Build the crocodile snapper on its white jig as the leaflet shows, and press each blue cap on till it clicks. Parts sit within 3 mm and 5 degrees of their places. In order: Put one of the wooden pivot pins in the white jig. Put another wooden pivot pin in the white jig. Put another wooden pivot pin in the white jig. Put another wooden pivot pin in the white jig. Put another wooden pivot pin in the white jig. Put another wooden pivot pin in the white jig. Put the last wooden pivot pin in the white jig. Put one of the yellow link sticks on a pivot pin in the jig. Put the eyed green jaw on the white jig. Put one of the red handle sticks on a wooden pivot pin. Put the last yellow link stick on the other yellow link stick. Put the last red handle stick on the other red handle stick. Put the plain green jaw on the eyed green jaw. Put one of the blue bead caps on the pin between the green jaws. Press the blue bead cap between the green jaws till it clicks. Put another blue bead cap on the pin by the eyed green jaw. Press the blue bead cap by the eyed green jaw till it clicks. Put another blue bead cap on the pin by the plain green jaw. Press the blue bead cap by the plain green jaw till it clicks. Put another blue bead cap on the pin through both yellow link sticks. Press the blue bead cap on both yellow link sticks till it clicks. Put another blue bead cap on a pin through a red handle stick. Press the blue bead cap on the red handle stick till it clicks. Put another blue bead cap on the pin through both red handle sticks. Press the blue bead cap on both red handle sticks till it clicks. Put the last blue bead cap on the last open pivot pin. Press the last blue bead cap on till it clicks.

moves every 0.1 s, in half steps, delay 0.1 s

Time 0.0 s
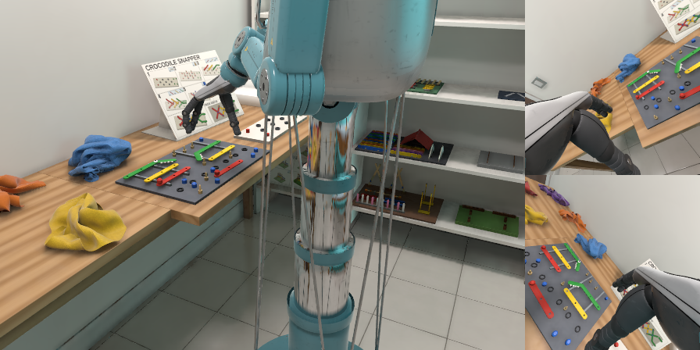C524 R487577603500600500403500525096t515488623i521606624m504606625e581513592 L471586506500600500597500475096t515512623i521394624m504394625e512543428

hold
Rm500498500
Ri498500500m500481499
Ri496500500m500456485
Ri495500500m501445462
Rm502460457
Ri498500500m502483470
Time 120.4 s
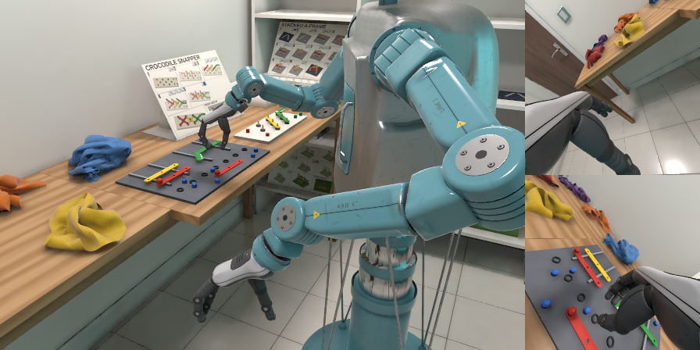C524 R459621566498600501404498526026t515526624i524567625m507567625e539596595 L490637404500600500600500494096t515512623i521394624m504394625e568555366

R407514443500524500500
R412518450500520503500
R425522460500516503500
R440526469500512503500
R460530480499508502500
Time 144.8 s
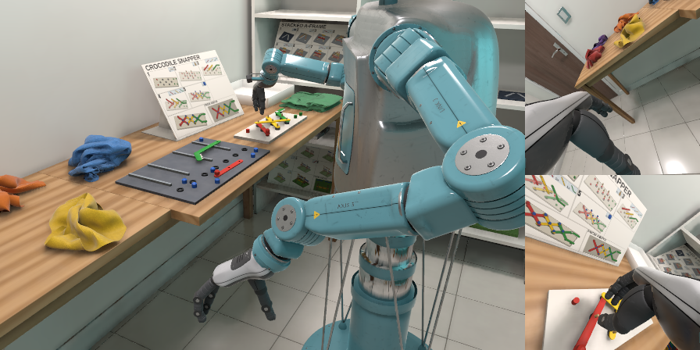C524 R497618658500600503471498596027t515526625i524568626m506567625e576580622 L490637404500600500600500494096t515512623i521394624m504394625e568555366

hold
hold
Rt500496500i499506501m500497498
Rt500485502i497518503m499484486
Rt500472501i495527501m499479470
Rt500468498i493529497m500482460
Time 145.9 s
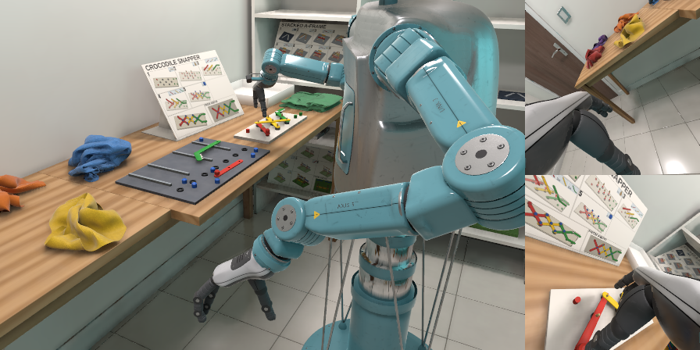C524 R497618658500600502471498596071t515488623i515606624m506543576e576580622 L490637404500600500600500494096t515512623i521394624m504394625e568555366

R500500497500498500500t500508502i500497501
R497500482500496503500t500513502i500492502e506498499
R489500463499492504500t500515500i500489502
R484502443497488507500t500512496i500487499
R479504427497484510500t500509490i500489494
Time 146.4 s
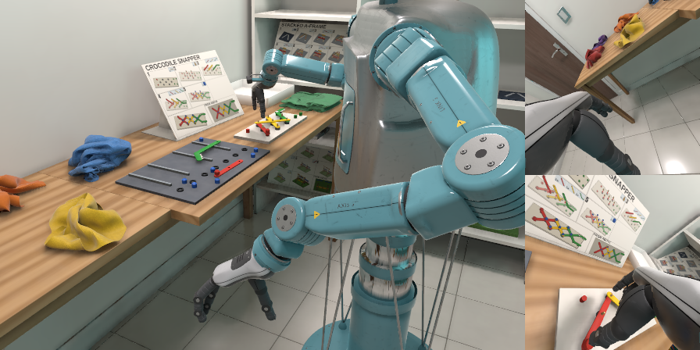C524 R494618651497600501466498594049t515504623i515593626m506544574e577581621 L490637404500600500600500494096t515512623i521394624m504394625e568554366

R476508411494480513500t501511483i500490488
R474510399493476515500t501509486i501489484
R472512395492472517500t501511491i501489488e515524479
R472512395491472518500t501511497i501490494e514520480
R471516396488470518500t500505499i501491499e512522479
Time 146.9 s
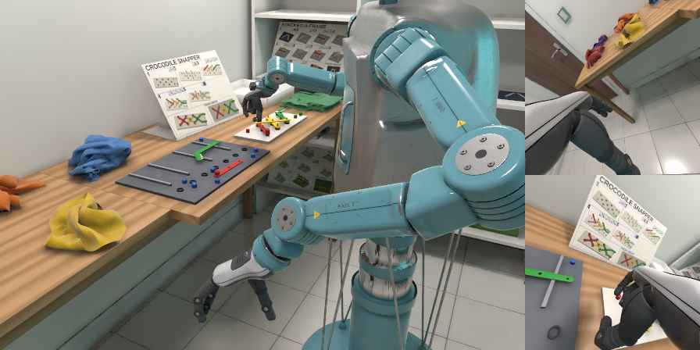C524 R488620628485599495448497586025t517519607i516575608m506544574e580586616 L490637404500600500600500494096t515512623i521394624m504394625e568555366

R471516396486470517500i501495500e509524476
R471516396486470517500i500496500e505524475
R471514396486470517500t500501500e502522476
R471516396485470516500t501503500i500499500
R469516398486472514500t501500500i500499500
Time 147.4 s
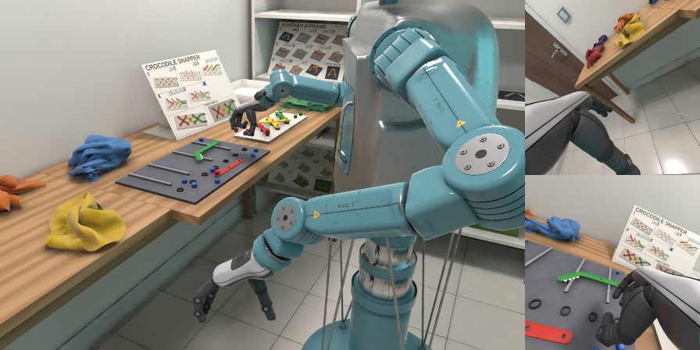C524 R479624597474593476426496567016t517524606i517568608m506544574e581593609 L490637404500600500600500494096t515512623i521394624m504394625e568555366

R471520402487474513500t500502500i500497499m500500498
R473522409487478510500t500499500i500499500m500500499
R478524423489482507500t500502499i500498499
R481526438492486507500t500502500i500502500m500500501
R487526456493490505500
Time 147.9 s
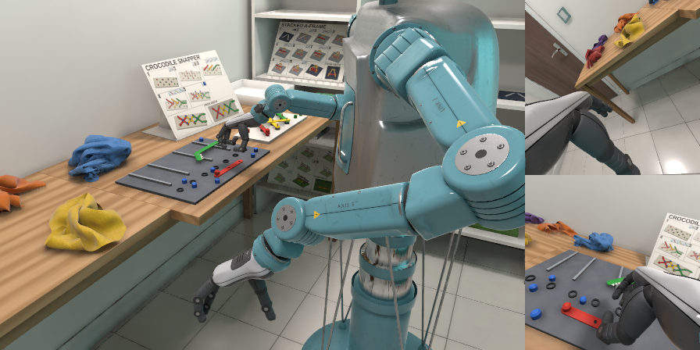C524 R472630575472588462415495553014t517526606i517566607m506543573e577600601 L490637404500600500600500494096t515512623i521394624m504394625e568555366

R493526474496494502500
R498516490
R500506497
hold
hold
R500512500
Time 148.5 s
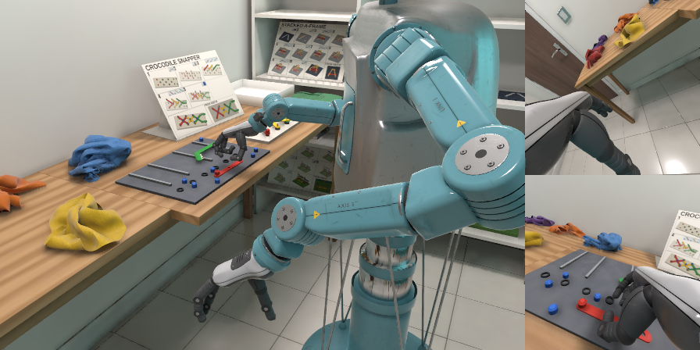C524 R471634571472587460414496551014t517527606i517568607m506543574e576601599 L490637404500600500600500494096t515512623i521394624m504394625e568555366

R500524500498500499500
R502534501
R502534501
R500528500
R500518500
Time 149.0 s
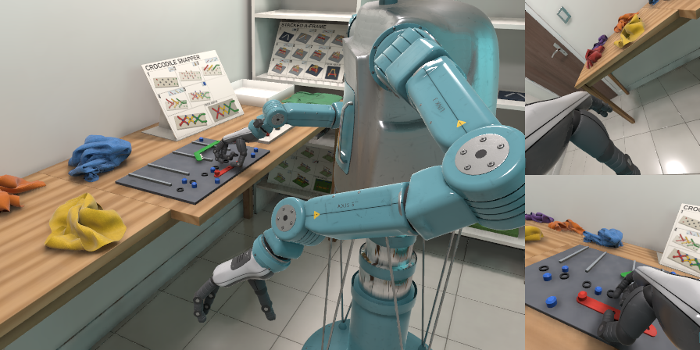C524 R472640571473587459414496551014t517527606i517568607m506543574e577602597 L490637404500600500600500494096t515512623i521394624m504394625e568555366

R500510500
hold
hold
Rt500504500i500496500
hold
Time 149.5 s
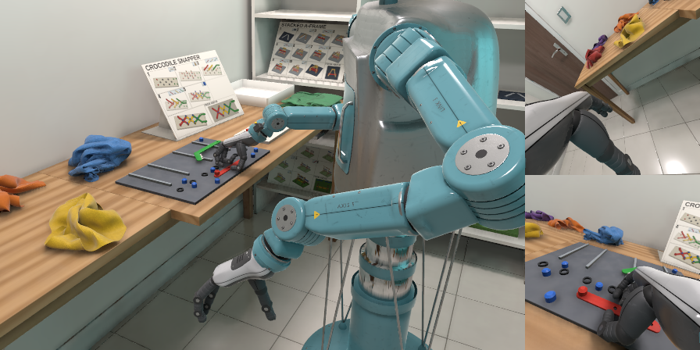C524 R472642571473587459414496551013t517527606i517567607m506543574e577602597 L490637404500600500600500494096t515512623i521394624m504394625e568555366

Ri500495500
Rt500503500i500495500
hold
Rt500502500i501495500
Rt500503500i501495500
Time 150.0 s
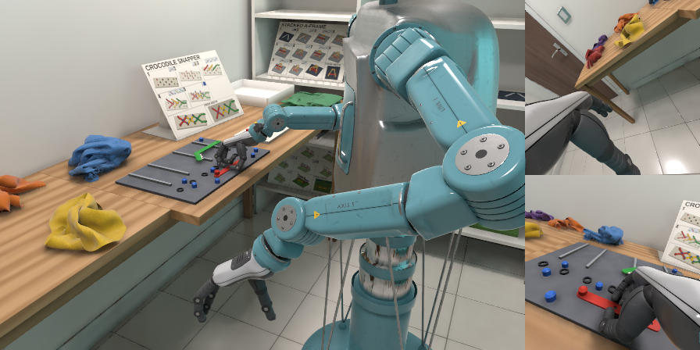C524 R472642571472587460414496551005t518531606i518560608m506543574e577602596 L490637404500600500600500494096t515512623i521394624m504394625e568555366

Rt500499500i500499500
Rt500501499i500498498m500500499
Rt500503498i500496497m500500497
R500494500t500504498
R500484500t500505498i501494498m500500497e497496510
R499466502t500504498i501495498m500500497e496492515
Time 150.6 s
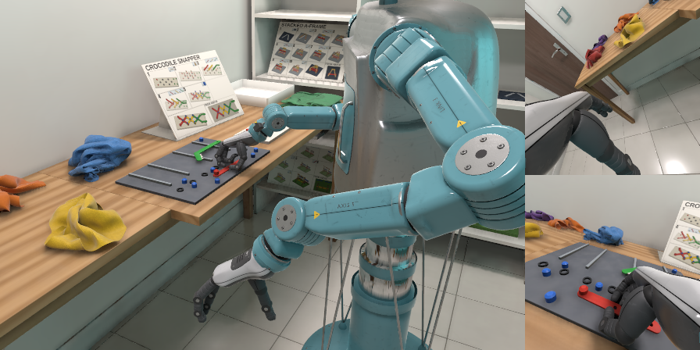C524 R472641571473587460414496551005t518532606i518560608m506544571e577602597 L490637404500600500600500494096t515512623i521394624m504394625e568555366

R501450506500502500500t500502499i501496499m500500497e496490517
R507444523500506500500m500500497
R515448551500510500500t499501499
R522456577500514500500i500497498
R527468594500518500500
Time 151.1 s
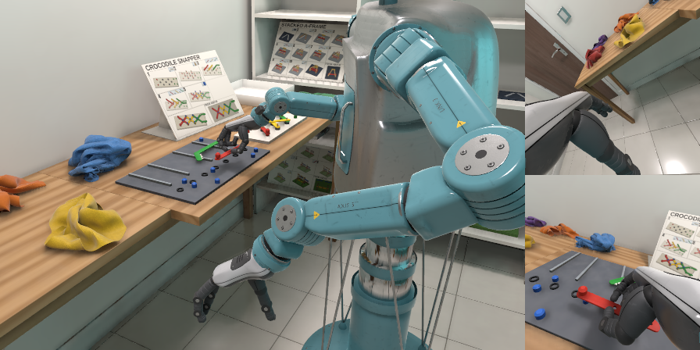C524 R474628581470587462418496557005t518532607i518560609m506544567e580597604 L490637404500600500600500494096t515512623i521394624m504394625e568555366

R529480601500522500500
R529490604500526500500
R529498604500528500500
R529500604501528498500t500502498i501496498e531480510
R529500604501528498500t500503498m500501499
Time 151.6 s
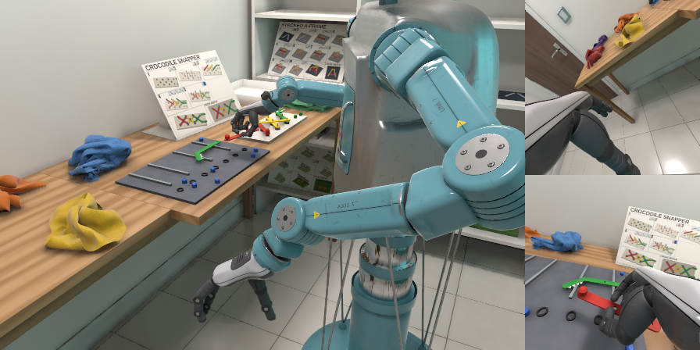C524 R481625605462587468431497572005t518532607i518560608m506544567e588592608 L490637404500600500600500494096t515512623i521394624m504394625e568555366

R528500605500528500500t500502498
R529502604500528500500t500501499
R529502604501528498500t500502499
R529502604501528498500t500501499m500499501
R528502602500528500500t500502498e502490510
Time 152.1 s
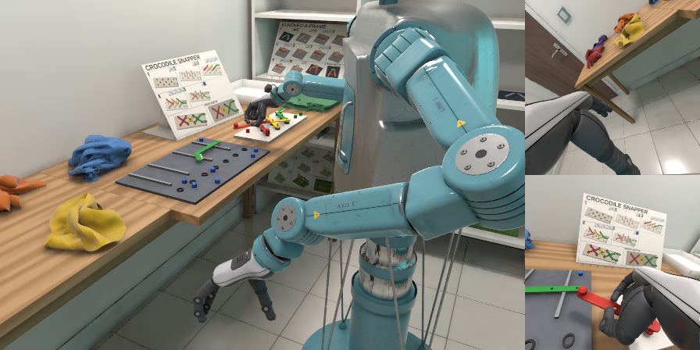C524 R489625636456587479453497588005t518532607i518560608m506544566e594588610 L490637404500600500600500494096t515512623i521394624m504394625e568555366

R528506599500524500500
R527510594501522498500i500497499
R524516581501518498500t499501499
R518520566502514501500
R512524548502510501500
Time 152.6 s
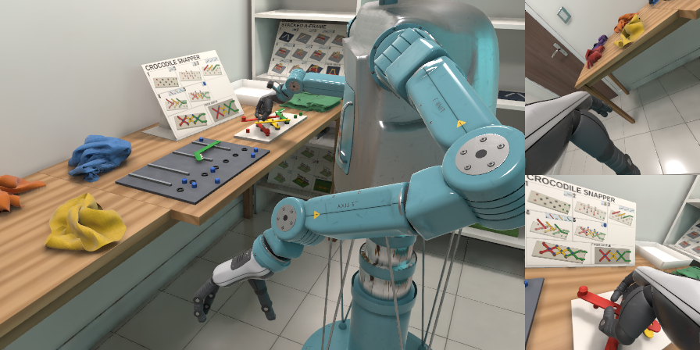C524 R495628658453587487468498595005t518532607i518560609m506544567e593586612 L490637404500600500600500494096t515512623i521394624m504394625e568555366

R507528526
R502522510
Rm500500501
hold
hold
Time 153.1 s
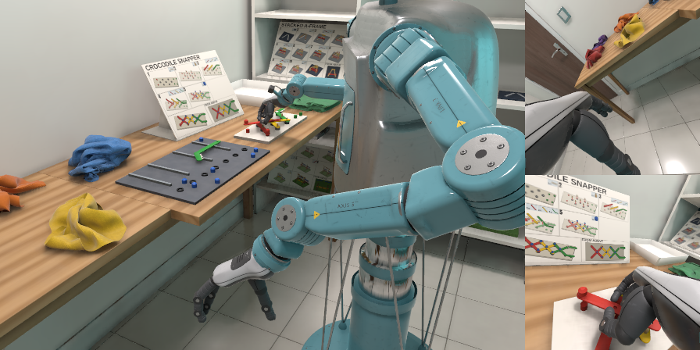C524 R496633663452587489471497596005t518532607i518560609m506544568e592587612 L490637404500600500600500494096t515512623i521394624m504394625e568555366

Rm499498499
hold
Rm499498499
Rm500498499
Rm500498499
Rm500498500
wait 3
R503506500498502506500
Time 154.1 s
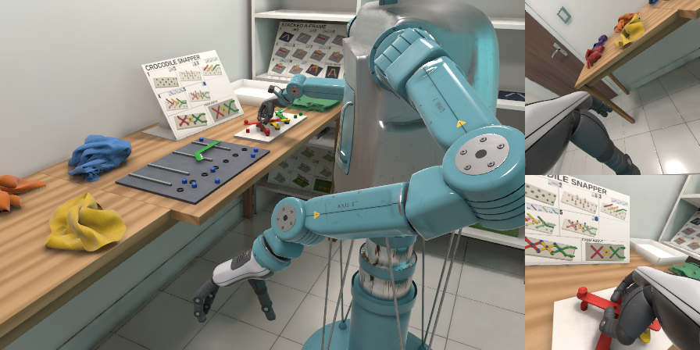C524 R496633663453587489471497596003t518532607i518560609m505539567e592587612 L490637404500600500600500494096t515512623i521394624m504394625e568555366

R503510500498502512500
R503510500
R502504501499500504500
R500500500
hold
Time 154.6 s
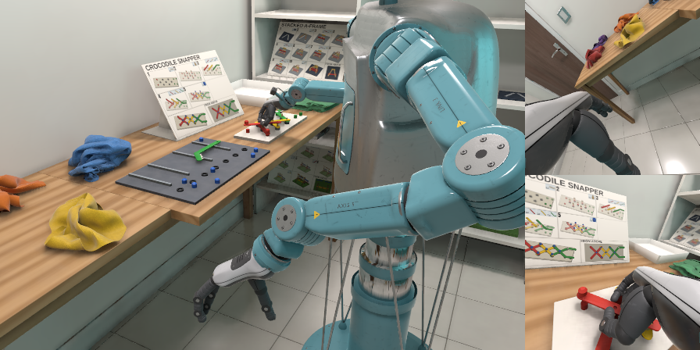C524 R496634663448584488472496596003t518532607i518560609m505539567e593589610 L490637404500600500600500494096t515512623i521394624m504394625e568555366

hold
R500498500
R500496500
R500494500
hold
R500500500
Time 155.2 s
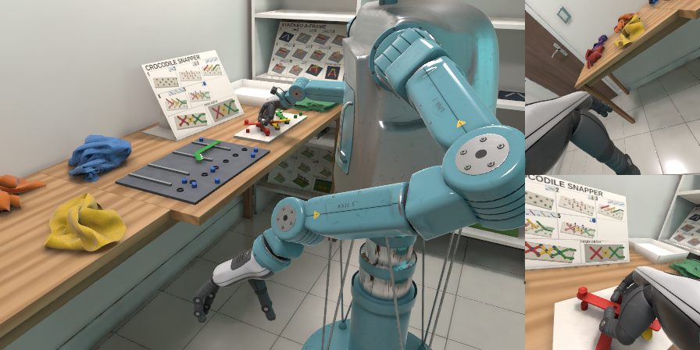C524 R497633663447584488472497596003t518532607i518560609m505539567e593588610 L490637404500600500600500494096t515512623i521394624m504394625e568555366

R500504500
R501506498
hold
hold
hold
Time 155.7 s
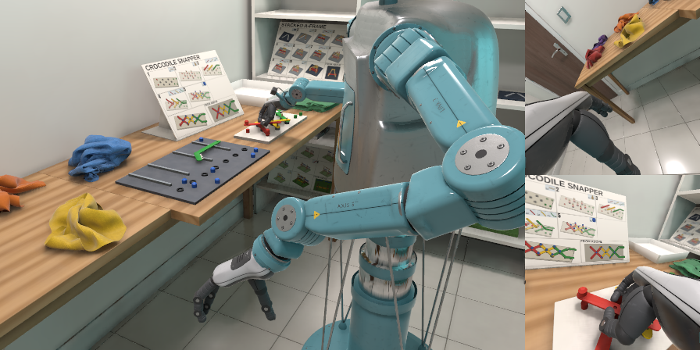C524 R497634662447584488472497596003t518532607i518560609m505539567e593589610 L490637404500600500600500494096t515512623i521394624m504394625e568555366

R500504500502500501500
R500510500502498501500
R500514500501498498500
R499514502
R498512499
R500510500501500498500
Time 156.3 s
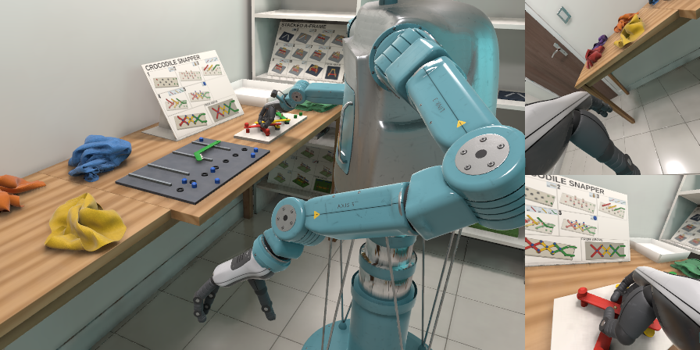C524 R496637662448584488471496596003t518532607i518560609m505539567e592589609 L490637404500600500600500494096t515512623i521394624m504394625e568555366

R500506500
hold
R500502500
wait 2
Ri500498499
Rt499500500i500499500
Rt500499500i500501500
Rt500498500i500502500
Rt500497501i500503500
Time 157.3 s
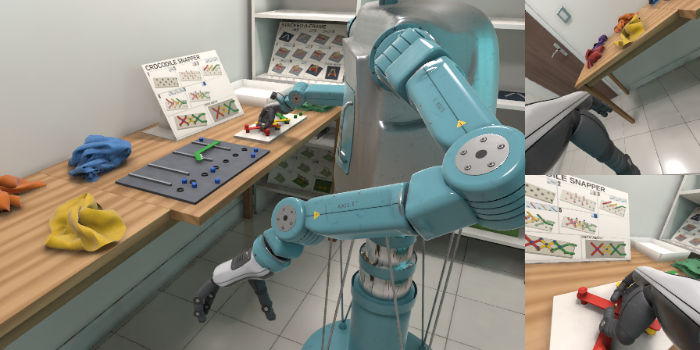C524 R497638662448585489471495596003t518531606i518561609m505539567e592590609 L490637404500600500600500494096t515512623i521394624m504394625e568555366

Rt500496501i500504500
Rt499493501i499506499m500502503
Rt498493501m501502504
Rt498494500m501502505
Rm500502504
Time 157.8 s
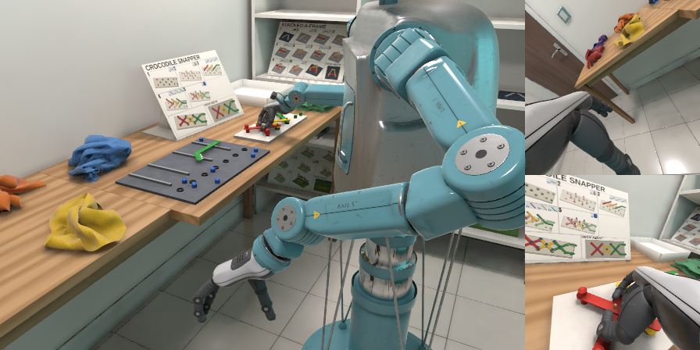C524 R496638663448585489471496596014t518525607i517568608m506541570e592590609 L490637404500600500600500494096t515512623i521394624m504394625e568555366

R500494500m500502503
R500482500m500502502
R500462500t500501500e508484512
R500442500t501504500i500499500e513478516
R500426500e512474520
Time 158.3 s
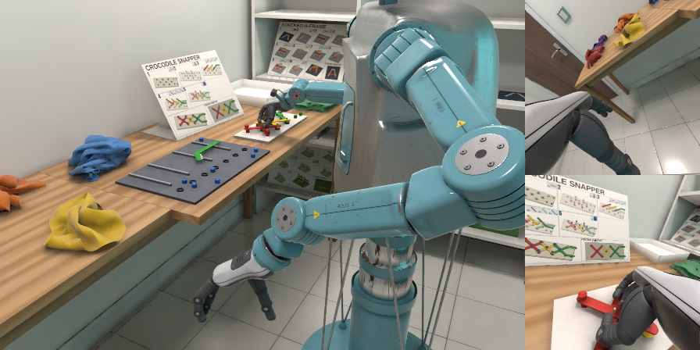C524 R497632662448585489472496596017t517523606i517568608m506543574e594587611 L490637404500600500600500494096t515512623i521394624m504394625e568554366

R500414500e512470523
R498412499
R498418499
R500442500
R500472500
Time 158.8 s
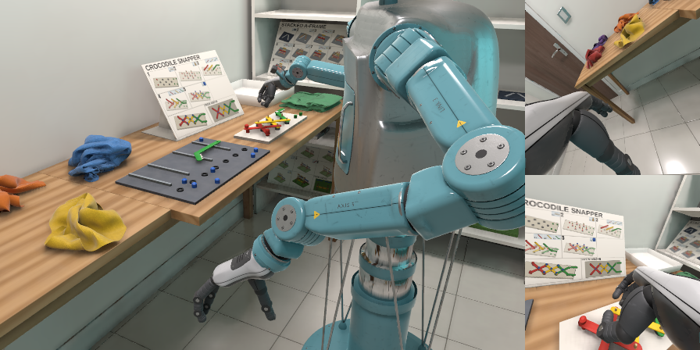C524 R497613662448585489472495596014t517526606i517567608m506543574e596581615 L490637404500600500600500494096t515512623i521394624m504394625e568555366

hold
hold
hold
B500497501
B498488506
B496475512
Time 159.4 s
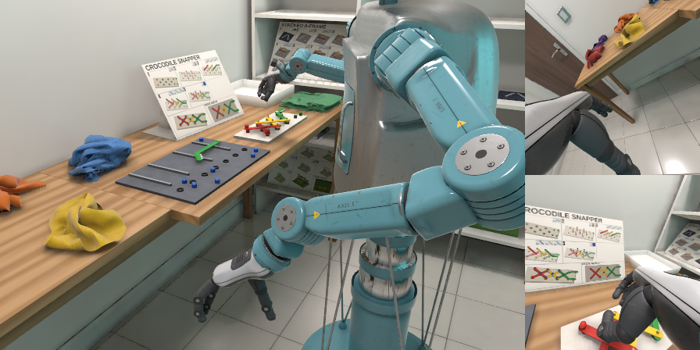C524 R496609663448585489471495596014t517526606i517567608m506543574e595580618 L490637404500600500600500494096t515512623i521394624m504394625e569555368

B494463518
B492453522
B491445526
B491440529
B490438530
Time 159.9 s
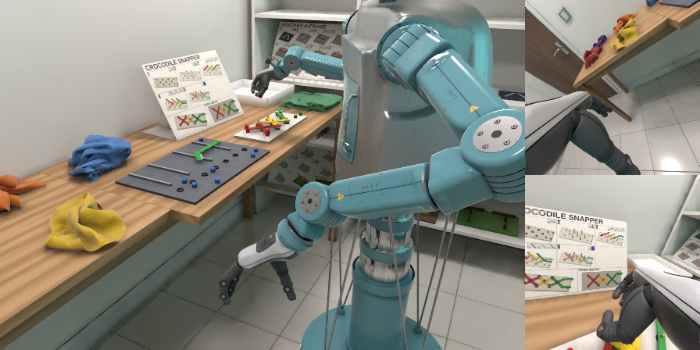C524 R488609679449585485464495593014t517526606i517567608m506543574e590580645 L503637421500600500600500502096t515512623i521394624m504394625e586555393

B490439529
B491443528
B492449525
B493458520
B495468515
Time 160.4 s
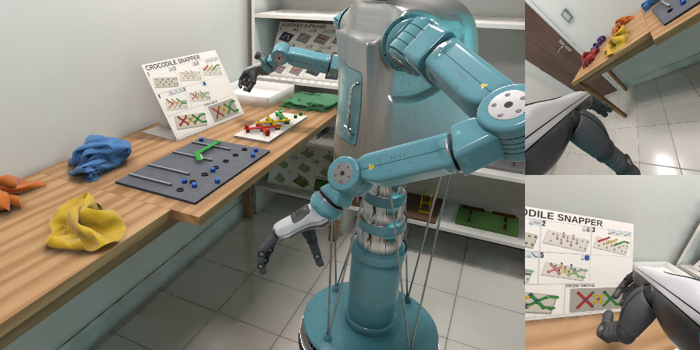C524 R476609700451585479454496589014t517526606i517567608m506543574e581580674 L517637445500600500599500513096t515512623i521394624m504394625e602555424

B497481510
hold
hold
hold
hold
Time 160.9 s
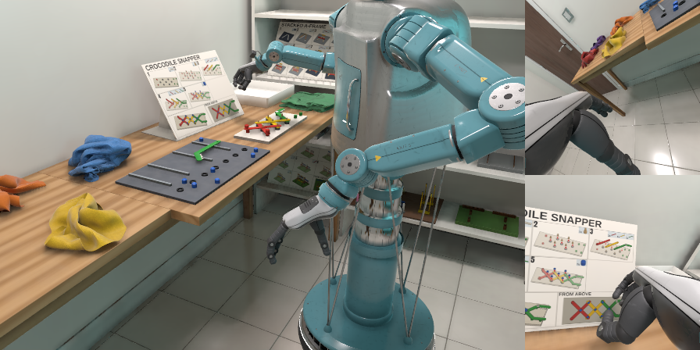C524 R472609703452585478452495588014t517526606i517567608m506543574e579580679 L520637449500600500599500515096t515512623i521394624m504394625e604555429

hold
hold
hold
hold
hold
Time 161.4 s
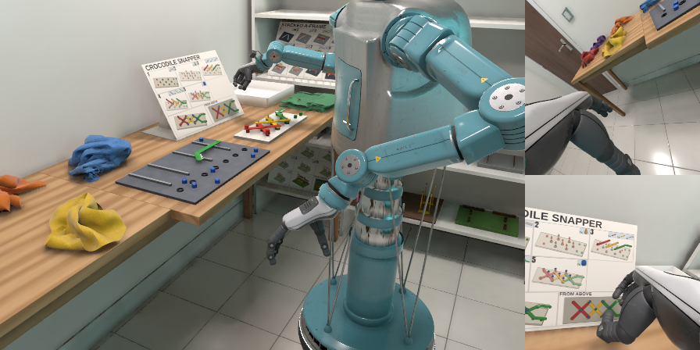C524 R473609703452585478452495588014t517526606i517567608m506543574e579580679 L520637449500600500599500515096t515512623i521394624m504394625e604555429

Re496516489
Re487540472
Re477554458
Re471556453
Re466554450
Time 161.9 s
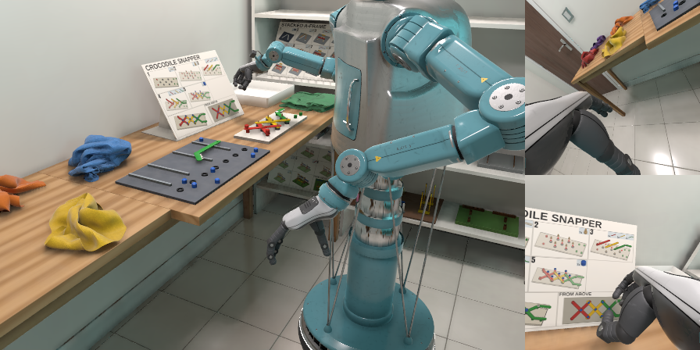C524 R473609704452585478452495588014t517526606i517567608m506543574e577587674 L520637450500600500599500515096t515512623i521394624m504394625e604555429

Re462550449
Re464538458
hold
hold
hold
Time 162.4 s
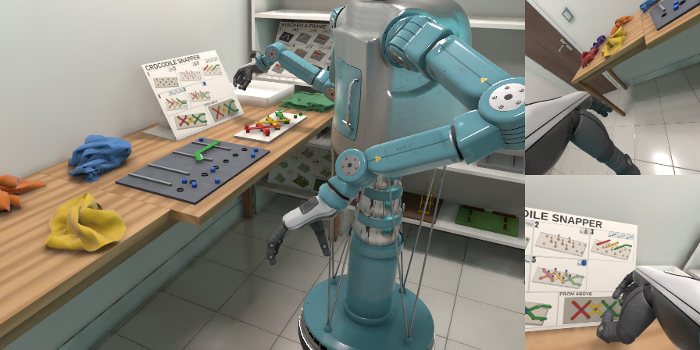C524 R473609704452585478452496588014t517526606i517567608m506543574e569598663 L520637449500600500599500515096t515512623i521394624m504394625e604555429

Rt500500501i500501502m500500501
Rt501494509i499509511m499501510
Rt502480517i501522517m498514535
Rt501469515i502532513m499537547
Rt499471507i505526504m501557537
Rt498482500i506513499m502543515
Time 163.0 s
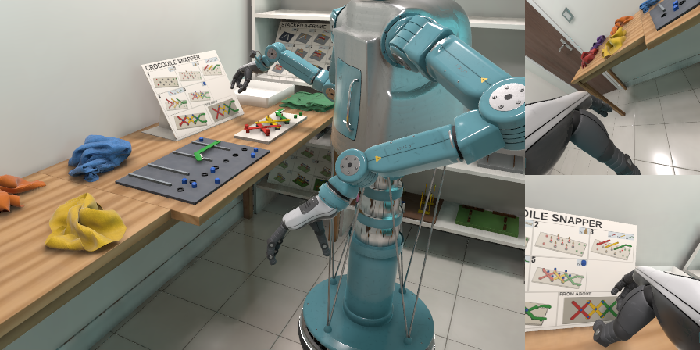C524 R473609704452585478452496588052t519507623i517592626m505556610e569597664 L520637449500600500599500515096t515512623i521394624m504394625e604555429

Rt497492499i505505499m502526502
Rt498496499m501512499
hold
Rm500503500
R498500490t499510501i500495501m500493500
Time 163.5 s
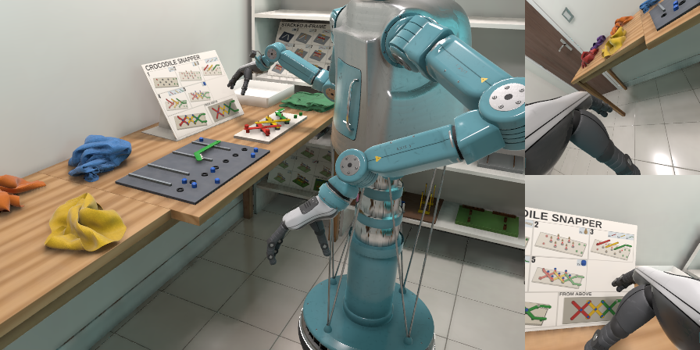C524 R473609704452585478452495588096t516488623i524606624m507606625e569597664 L520637449500600500599500515096t515512623i521394624m504394625e604555429

R493500474503496497500t499515501i500489501m500488500
R487502453502494494500t500515501i500488501m500488500
R482502436503490493500t500512500i500488500m500488500
R479504421506488489500t500513500i500489500m500488500
R475508407507484488500t500514500i500489500m500488500
